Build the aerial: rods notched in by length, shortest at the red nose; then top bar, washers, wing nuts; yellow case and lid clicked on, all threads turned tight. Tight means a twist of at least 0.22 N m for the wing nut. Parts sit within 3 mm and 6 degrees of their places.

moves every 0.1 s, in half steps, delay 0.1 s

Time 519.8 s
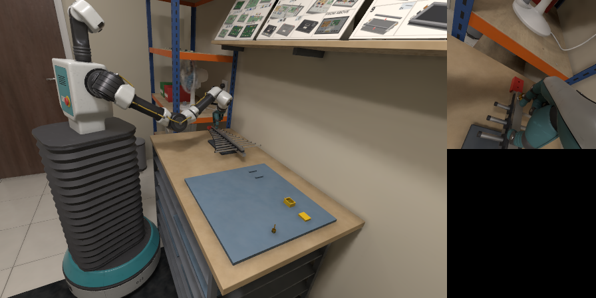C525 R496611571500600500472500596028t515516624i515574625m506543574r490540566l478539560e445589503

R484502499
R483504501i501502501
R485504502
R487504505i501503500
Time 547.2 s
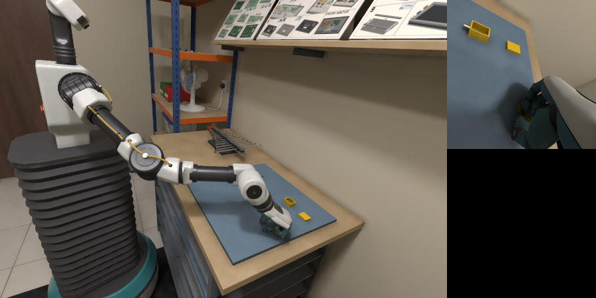C525 R553635376500600500600500500002t518534606i519558608m506544567r490540560l479540554e450583384

hold
hold
R503500497m500501498r500501499l500501499
R501492499
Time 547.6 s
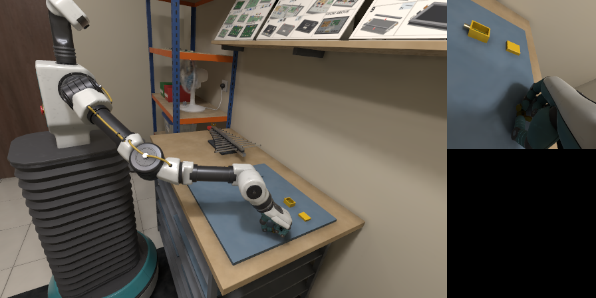C525 R553635376500600500600500500002t518534606i519558608m506544564r490541557l478541552e450583384

R501484501
R499482504r499501499
R495476517500500497500
R491470536
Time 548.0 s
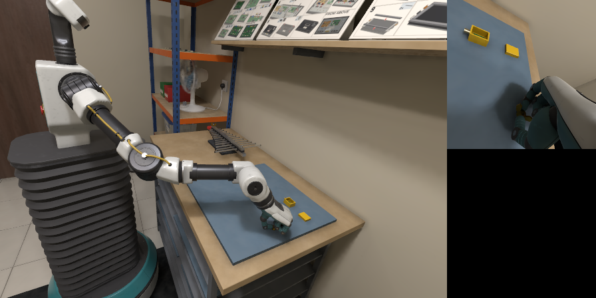C525 R553632376500600500600500500002t518534606i519558608m506545562r490542556l478542551e449582383

R484464559501498499500
R479458581
R475456594501496499500
R474454599
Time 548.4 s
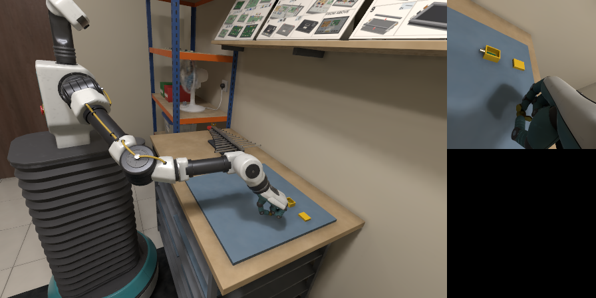C525 R550625388501600500600499500002t518534606i519558608m506545562r489542556l478542551e445583377

R471456599
R472456600501498499500
R472458600
R472458597501498499500
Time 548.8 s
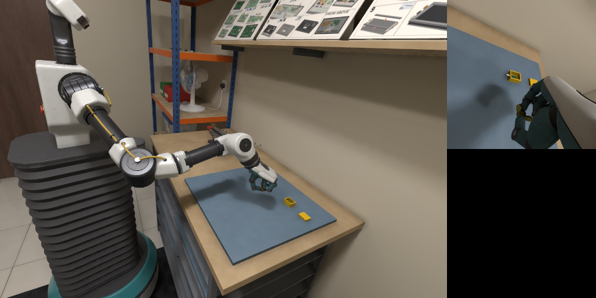C525 R545615409503600500600497502002t518534606i519558608m506545562r489542556l478542551e445586380

R472458597
R473460593500496500500
R479468576
R485478551500498500500
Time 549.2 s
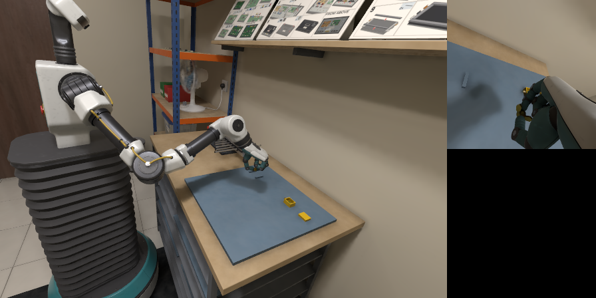C525 R540606429504600500600496503002t518534606i519558608m506545562r489542556l478542551e448594394

R491488524
R496498507
hold
hold
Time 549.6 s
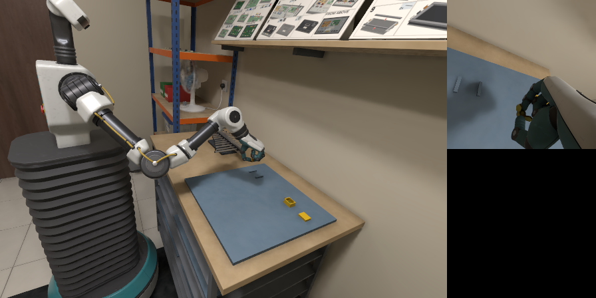C525 R538603437504600500600496504002t518534606i519558608m506545562r489542556l478542551e449596402

hold
R498502496
hold
B501498506
B505493521
B509486539
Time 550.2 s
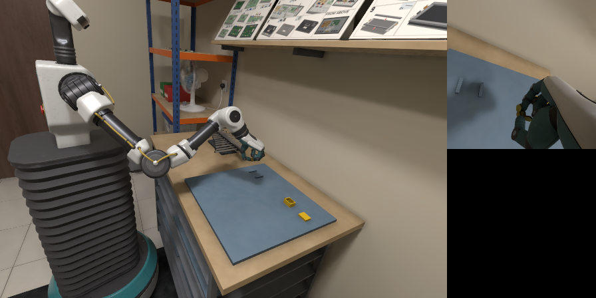C525 R538603439504600500600496505002t518534606i519558608m506545562r489542556l478542551e449596402

B513481553
B514479558
B513481555
B510485542
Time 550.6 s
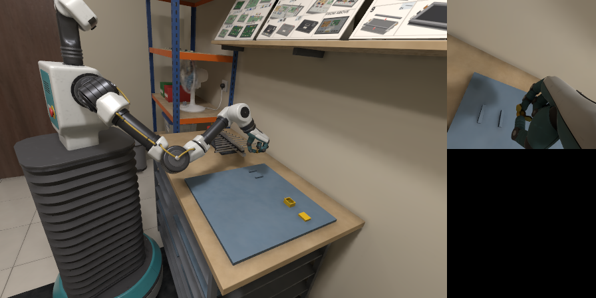C525 R548603464503600501598497520002t518534606i519558608m506545562r489542556l478542551e463596413

B505492522
hold
hold
hold
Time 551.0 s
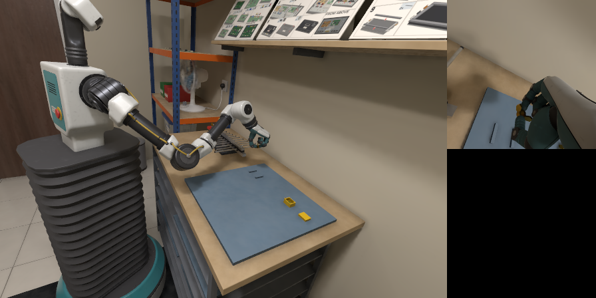C525 R550603474504600501597496526002t518534606i519558608m506545562r489542556l478542551e470596422

hold
hold
hold
hold
R493504510
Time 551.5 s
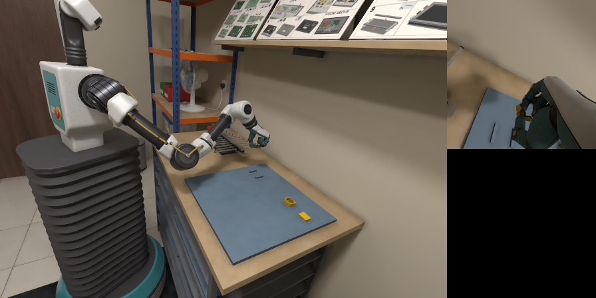C525 R550603474504600501597496525002t518534606i519558608m506545562r489542556l478542551e470596422

R485508525
R475514545
R467516559501498499500
R461520573
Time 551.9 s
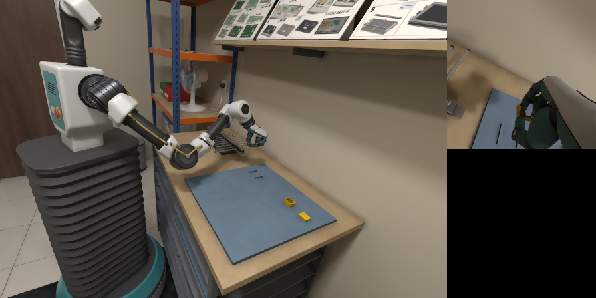C525 R547604479503600501597496525002t518534606i519558608m506545562r489542556l478542551e468599428

R459522576500498497500
R460524572
R465524563500498497500
R475524545
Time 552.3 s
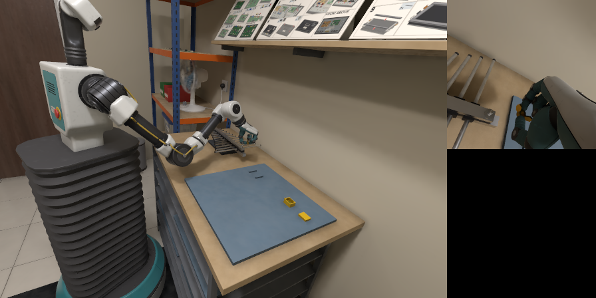C525 R539608494505600501596495526002t518534606i519558608m506545562r489542556l478542551e460604443

R485522525
R496514507
hold
R500502497
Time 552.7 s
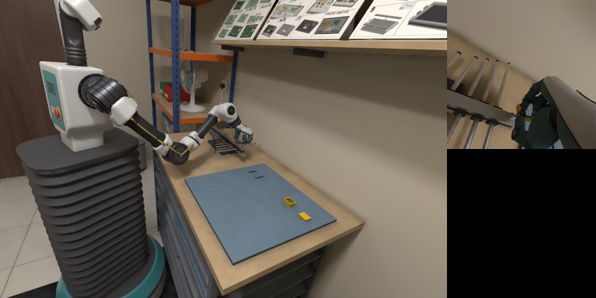C525 R536612501506600501596494527002t518534606i519558608m506545562r489542556l478542551e456606450

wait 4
R501500496
hold
hold
hold
R499502499
R496506499501500501500
R496510499
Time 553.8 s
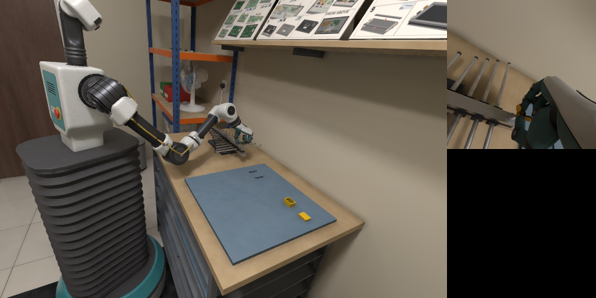C525 R536612501506600501596494527002t518534606i519558608m506545562r489542556l478542551e456606450

R500514497
R500514497
R500514497
R500514497
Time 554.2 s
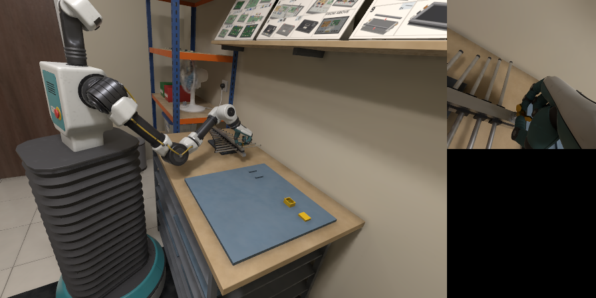C525 R535614502505600502596495527002t518534606i519558608m506545562r489542556l478542551e455607449

R501514496
R501514496
Rt501503499i501494497r500501500
hold
